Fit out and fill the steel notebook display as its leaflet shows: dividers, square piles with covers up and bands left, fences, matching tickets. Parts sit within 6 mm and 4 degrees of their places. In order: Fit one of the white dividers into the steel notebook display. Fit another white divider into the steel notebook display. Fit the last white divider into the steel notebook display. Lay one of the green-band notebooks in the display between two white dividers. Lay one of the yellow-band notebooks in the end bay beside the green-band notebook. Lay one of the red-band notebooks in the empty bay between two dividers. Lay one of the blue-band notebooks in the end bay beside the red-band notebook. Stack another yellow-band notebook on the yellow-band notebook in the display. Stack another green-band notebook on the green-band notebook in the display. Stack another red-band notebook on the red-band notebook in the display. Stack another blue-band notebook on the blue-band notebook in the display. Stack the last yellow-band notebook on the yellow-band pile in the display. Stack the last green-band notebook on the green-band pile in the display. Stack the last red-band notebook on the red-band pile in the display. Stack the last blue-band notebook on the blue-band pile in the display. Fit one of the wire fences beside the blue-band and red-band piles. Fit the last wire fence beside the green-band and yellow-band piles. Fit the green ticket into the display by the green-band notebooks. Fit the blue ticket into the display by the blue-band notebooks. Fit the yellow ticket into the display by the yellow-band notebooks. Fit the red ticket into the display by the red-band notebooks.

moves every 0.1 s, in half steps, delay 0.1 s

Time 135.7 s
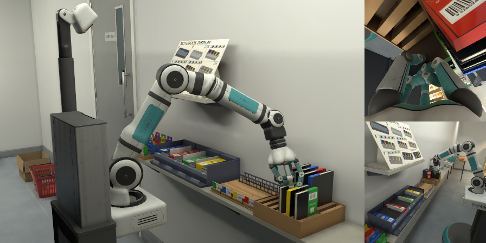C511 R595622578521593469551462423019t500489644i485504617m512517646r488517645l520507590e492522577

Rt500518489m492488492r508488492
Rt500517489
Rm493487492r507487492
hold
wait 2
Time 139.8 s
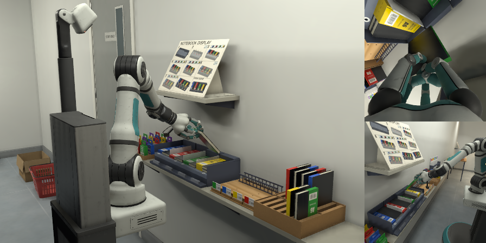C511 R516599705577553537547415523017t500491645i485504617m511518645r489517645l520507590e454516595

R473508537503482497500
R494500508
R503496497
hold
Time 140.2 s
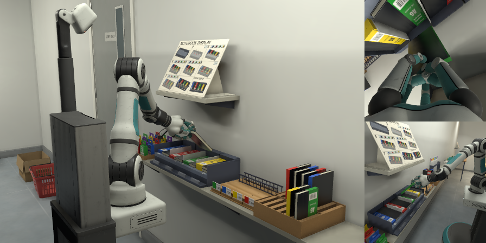C511 R509602716572550548541413528017t500491645i485504617m511518645r489517645l520507590e453517599

hold
hold
hold
R503498495
hold
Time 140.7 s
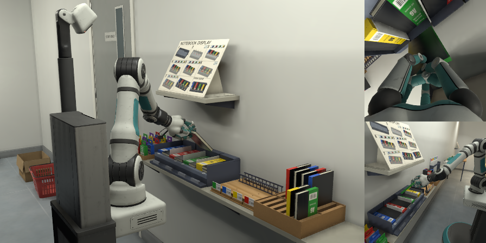C511 R509602715572550548542414528017t500491645i485504617m511518645r489517645l520507590e453517599

hold
hold
R497518497499498498500
R495540495
R495550495
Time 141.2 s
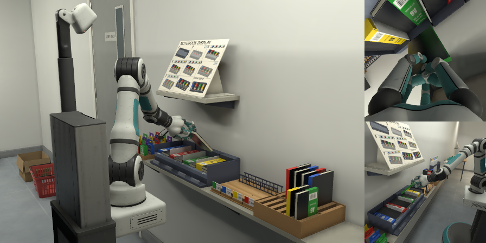C511 R509603715572550548541413528017t500491645i485504617m511518645r489517645l520507590e454517599

R497548497
R492544492501498498500
R484536486503498497500
R476536482505500495500
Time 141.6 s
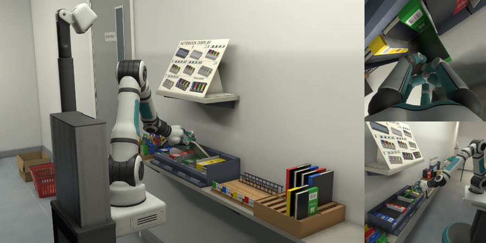C511 R508615715572549549540413529017t500491645i485504617m511518645r489517645l520507590e454520605

R474542480505500495500
R476548482503500495500i496504493
R481548485503500495500i495506490
R486548487503500495500t500518487i497503495m494490495r506490495
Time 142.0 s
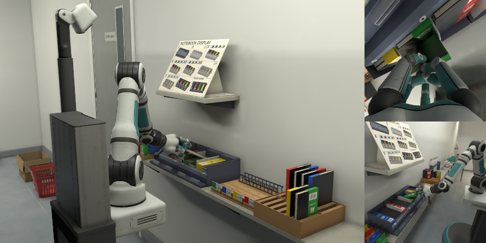C511 R503624711574545550537411526015t500491646i485504616m511516644r489515644l520507590e452522609

R489546491503500497500t500519486r505492496
R493540491501500498500i498501497m496491496r503492496
R496530495501500498500m498491496
R499516496
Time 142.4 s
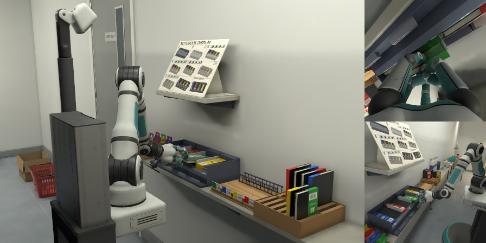C511 R500634709576541551533409524015t500489647i485504616m508516644r491516643l520508590e451526616

hold
Ri496505492
Ri494506489
R499500498t500505495m504506500r496506500
Rt500487502i497503495m505505499r495505499
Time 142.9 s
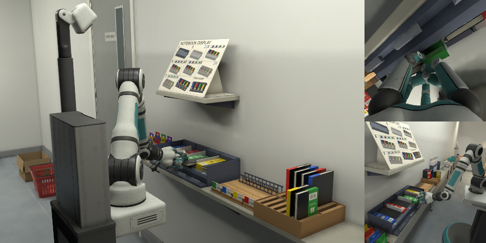C511 R500636709576539552532408523016t500489647i484504615m508516643r491516643l520508590e451527618

Rt500487502i498501497m507503499r493504499
Rt500487502m508505500r492505500
R501496498t500487501i498501497m505505502r495505503
Rt500492500m502504503r498503503
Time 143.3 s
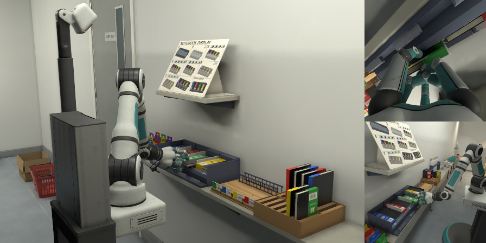C511 R500636709576540552533409524036t500476648i485504616m516521643r484521642l520508590e451527618

Rt500499499m500500503r501500503
Rt500506497m500499502r501499502
Rt500508496
Rt500507496
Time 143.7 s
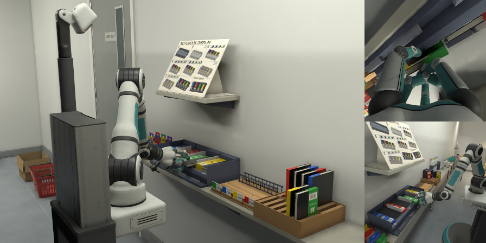C511 R500636709576541551533409524040t500474647i485504616m517523646r483523646l520508590e451527618

Rt500503499
Rt500500501
Rt500497502
R497498497
R484500486
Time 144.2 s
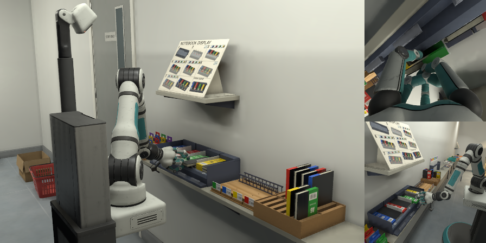C511 R500636709576541551533409524037t500477646i485504616m517523646r483523646l520508590e451527618

R471500477
R471488479
R484476486
R501472498
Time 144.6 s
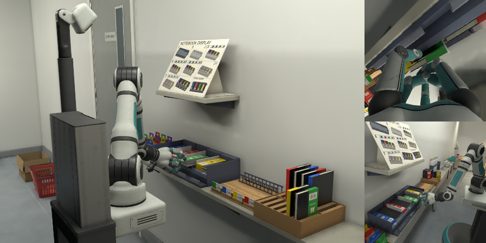C511 R495635706576540552533409524038t500476646i485504616m517523646r483523646l520508590e449526616

R515478508
R527488515
R533494520
R535496521
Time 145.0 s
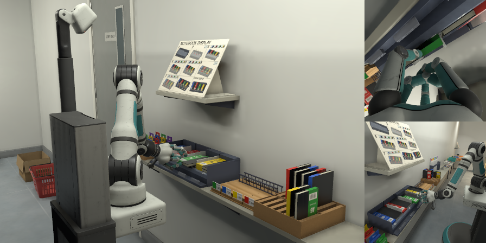C511 R498631707576541551533409524039t500475646i485504616m517523646r483523646l520508590e450524613

R533498520t500502500
R527498515t500503499
R520498511t500503499
R512498505t500503499
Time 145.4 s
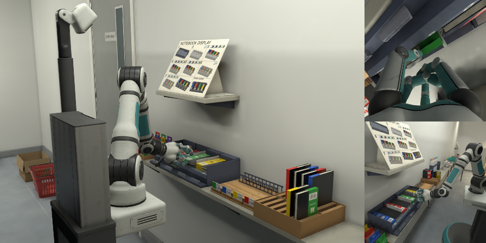C511 R505631712576541551533409524038t500477646i485504616m517523646r483523646l520508590e453526616

Rt500502499
Rt500500499
Rt500499500
R499496496t500498500
R481486483t500498501
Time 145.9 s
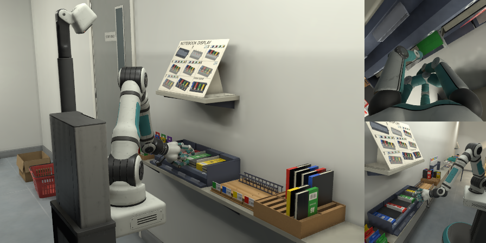C511 R506631713575541551533409524037t500477645i485504616m517523646r483523646l520508590e454526616

R464476469501504502500t500498501
R477472463500514508500t500499501
R507474459500524516500
R545470446502534522500
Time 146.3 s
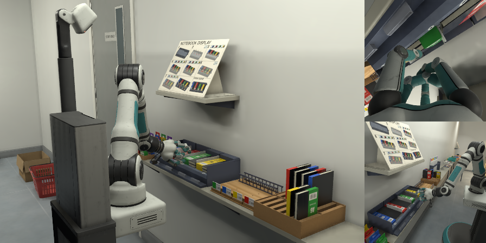C511 R501627708577543548537410522039t500475646i485504616m517523646r483523646l520508590e451523611

R574464431502542522500
R587464426502542520500
R590466423502540520500
R592468422501540518500
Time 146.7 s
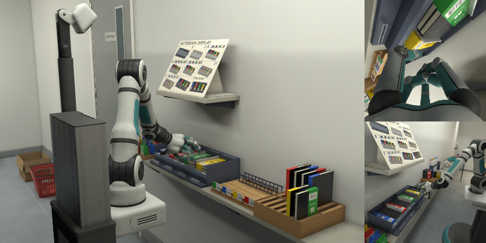C511 R515621693579555527555417507039t500475646i485504616m517523646r483523646l520508590e455518601

R594470422502538516500
R594474422502536516500
R594476420502536516500
R594476420504536513500
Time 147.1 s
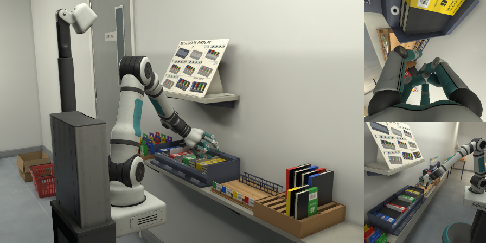C511 R536615676575565506566425489039t500475647i485504616m517523646r483523646l520508590e459516594

R594478420504534513500
R594480420504534513500
R594482420504534513500
R594482420504534515500
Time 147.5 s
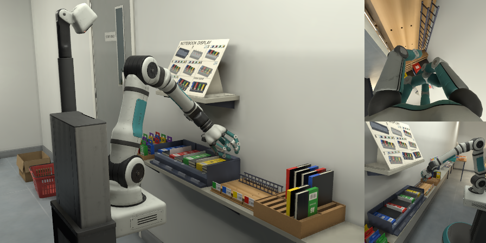C511 R557611658567574489568434468039t500475646i485504616m517523646r483523646l520508590e465516590

R594480420506534515500
R593480418506534513500
R593480418506532513500
R593480418506530515500
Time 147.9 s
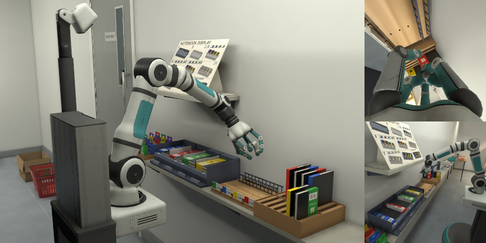C511 R577607640553582477564443448039t500475646i485504616m517523646r483523646l520508590e475518590

R593480416508530514500
R593480416511530511500
R591480416513528511500
R578482424511522509500
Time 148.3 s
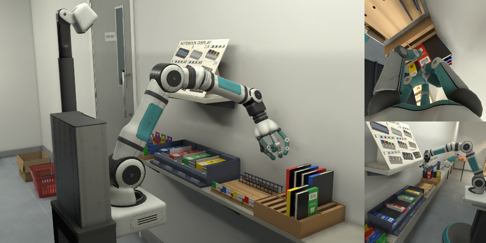C511 R597604622537589472556455431039t500475647i485504616m517523646r483523646l520508590e489523589

R561486437510516506500
R533492464506510500500
R511496487
hold
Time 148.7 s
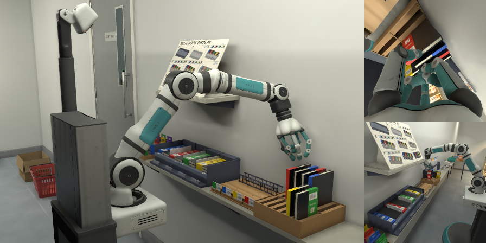C511 R610601609529592475549463421039t500475646i485504616m517523646r483523646l520508590e499529587

hold
hold
hold
R496498501
hold
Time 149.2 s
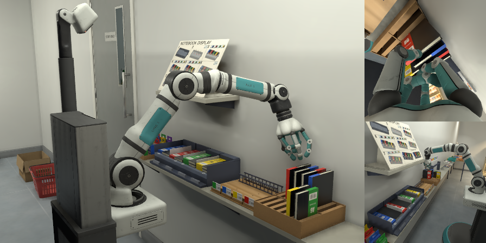C511 R611601609529592474548463421039t500475646i485504616m517523646r483523646l520508590e499529587

hold
hold
R499514498
R499532496499500502500
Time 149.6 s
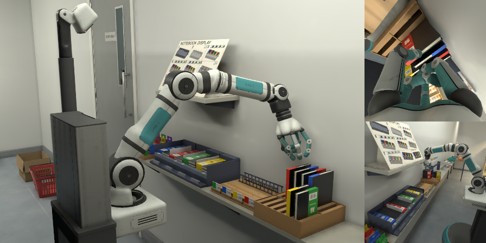C511 R611601609529592474548463421039t500475646i485504616m517523646r483523646l520508590e499529587

R497536497
R498530499500500500500
R498526499
R499526498
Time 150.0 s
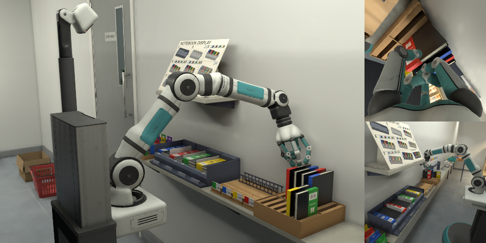C511 R611608609529592474548463421039t500475646i485504616m517523646r483523646l520508590e500530587

R499528498
R498526499
R498514499
hold
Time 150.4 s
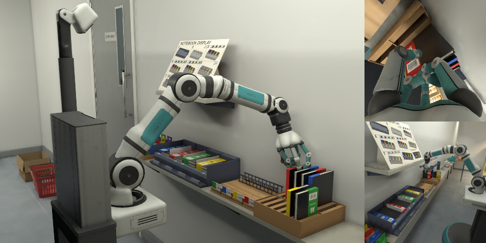C511 R611615609529592474548463421039t500475646i485504616m517523646r483523646l520508590e501531588

hold
Rt500509501m496494501r504494501
Rt500515497m495494500r505493500
Rt500518494m492489495r508489495
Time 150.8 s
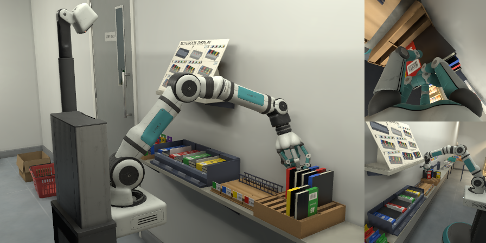C511 R611615609529592474548463421033t500479647i485504616m516521647r485521647l520508590e501531588

Rt500520490m491488493r509488493
Rt500519489m491488492r509488492
Rt500518490m492488492r508488492
hold
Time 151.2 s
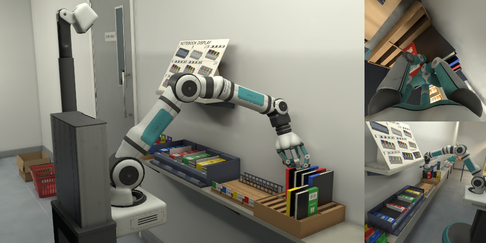C511 R611615609529592474548463421018t500491645i485504616m511517645r489517645l520508590e501531588

Rr507487492
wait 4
R499494496
hold
R499496498
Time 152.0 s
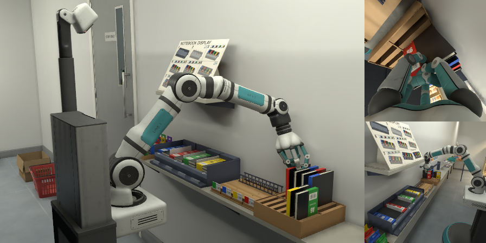C511 R611615609528592474548463421018t500491645i485504616m511517645r489517645l520508590e501531588

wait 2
R499468498
R499438498
R498422499
R496424499
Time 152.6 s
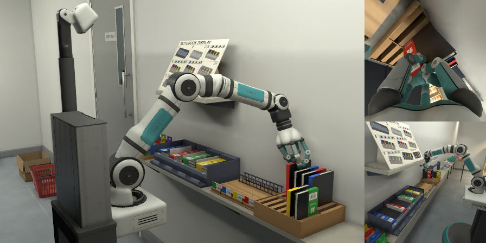C511 R611609609529592474548463421018t500491645i485504616m511518645r489518646l520508590e500530587

R494430502498492501500
R485442506494480502500
R463464523485460506500
R441482540476442509500
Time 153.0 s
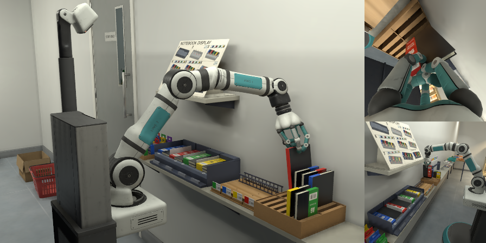C511 R609594610530592475554462425017t500490646i485504616m511517644r489516645l520508590e497527586

R421490553469430507500
R411490560462424506500
R406492564458424506500
R408496563457426504500
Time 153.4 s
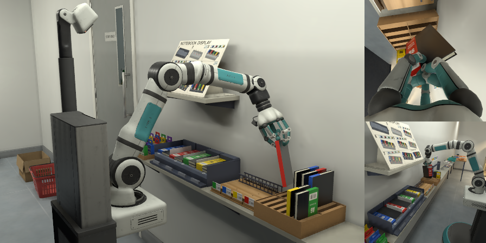C511 R594591621539588471584454472017t500490646i485504616m511517644r489516645l520508590e483520587

R408498565455426504500
R406498566453428503500
R407500568453428503500
R407502570452428501500
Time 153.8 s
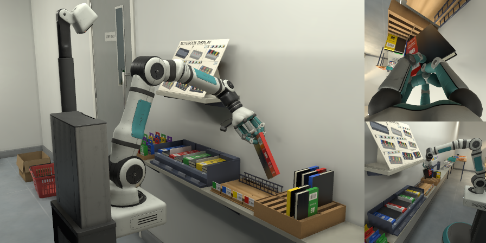C511 R574591636554578469582458538017t500491646i485504616m511517644r489516645l520508590e469516586

R410504571450430500500
R410504573448432500500
R412502577448432498500
R413500581447432496500
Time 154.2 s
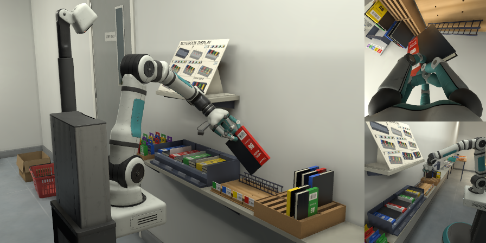C511 R554592653570567475547483586017t500491646i485504616m511517644r489516645l520508590e461514586

R414498585446436494500
R415498588446438494500
R418498592446438492500
R422496593448440492500
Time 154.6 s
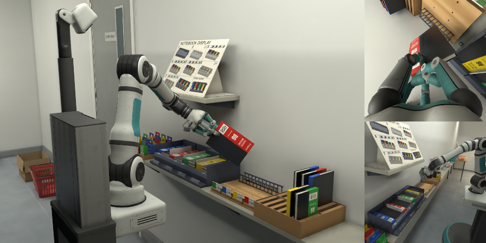C511 R535592673582556488499522597016t500491646i485503616m510517644r489516645l520507590e457515591

R427498593448444492500
R428500597447444490500
R430502599447444490500
R432502598448446492500
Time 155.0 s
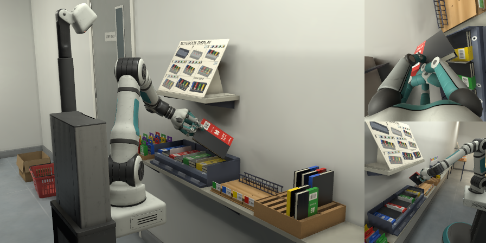C511 R518592695587549504463560571015t500490646i485504616m509515643r489516644l520507590e453518601

R434506599450446491500
R434510599451444489500
R434512599451442487500
R436510597453442486500
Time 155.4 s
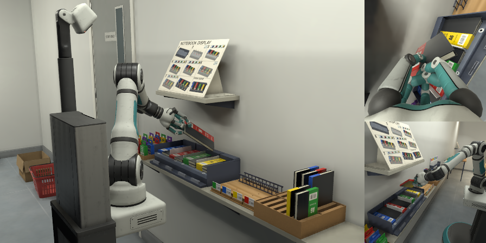C511 R503594718585548520448582523015t500490646i485504616m509515643r490515644l520507590e450523611

R443510587459448487500
R455508569468456488500
R475502538483474492500
R493496510
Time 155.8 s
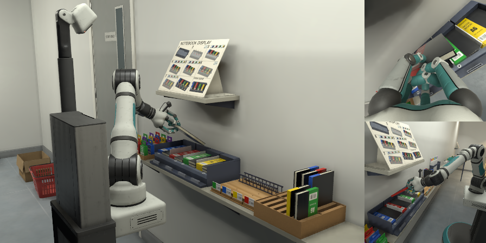C511 R492596737580550535455587479015t500490646i485504616m509515643r490515644l520507590e447529620

hold
hold
hold
hold
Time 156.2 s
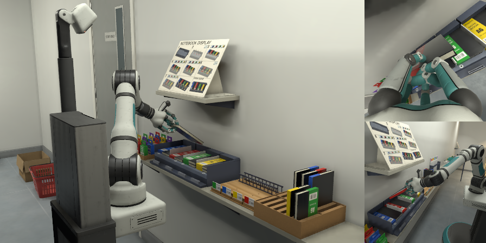C511 R490597740578550538458587472015t500490646i485504616m508515643r490515644l520507590e446529621

R501498496
hold
hold
hold
R496516493507494494500
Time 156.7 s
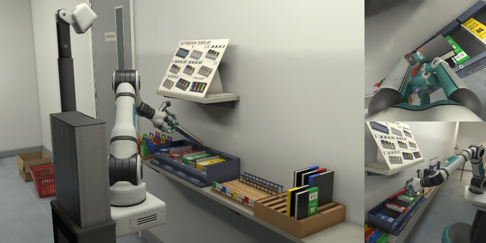C511 R490597740578550538458587472015t500490646i485504616m508515643r490515644l520507590e446529620

R491534490512488490500
R489542489514484490500
R489542489514486490500
R493548490509492493500
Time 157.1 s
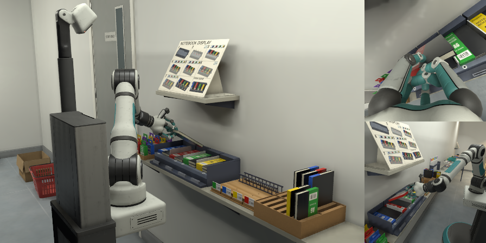C511 R488605739577542549466591476014t500490646i485504616m508515643r490515644l520507590e446528619

R496552495
R497548497
R494542493
R489538489
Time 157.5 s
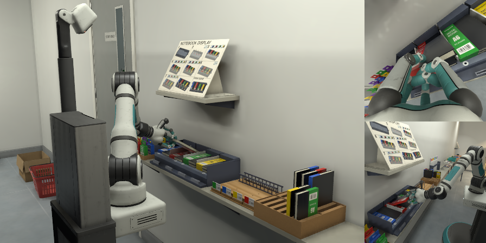C511 R487616738576539551468592477014t500490646i485504616m508515643r490515644l520507590e445531623

R483542484
R481546485
R484548488
R489544491
